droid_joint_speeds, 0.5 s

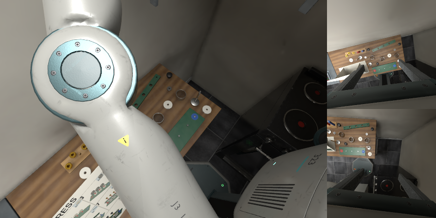R joints 170 70 -130 112 -53 115 -139, 365 -460 602, 0 0 -100, 0 -100 0, 128. L joints 112 -3 -78 46 -81 113 -127, 679 -44 578, 0 0 -100, 0 -100 0, 128. Torso joints 900. Base. Camera 333 211 876, 26 -33 -91, -70 -72 6

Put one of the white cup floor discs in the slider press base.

[-0.57, 0.02, 0.29, 0.30, -0.17, -0.34, 0.26, 0.09, -0.01, 0.49, -0.46, 0.79, 0.33, -0.44, 0.97, 0.09, 0.000, 0.000, 0.000, 0.000]
